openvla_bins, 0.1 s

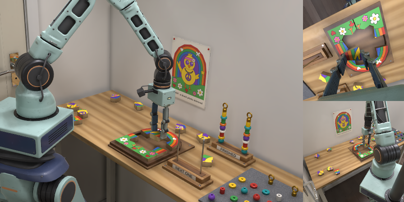R 28 113 1666, -5 92 40, -58 -35 73, 47. Base. Camera 848, 4 -92 -39

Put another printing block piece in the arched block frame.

134 132 126 129 120 124 78 128 128 128
